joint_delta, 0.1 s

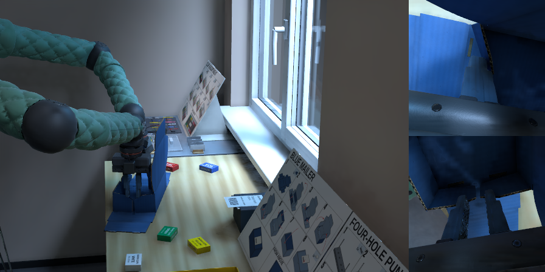R joints 79 37 -104 113 73 -75 -4, 647 -74 68, 0 0 -100, 99 -11 0, 22. L joints 70 46 -97 116 53 -65 70, 688 128 47, 28 -15 -95, -15 -98 11, 0. Torso joints 721. Base. Camera 834 -1845 798, 2 95 -30, 100 -2 0

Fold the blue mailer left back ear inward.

R495499496498489506504499 L515453496465527469506501 T499
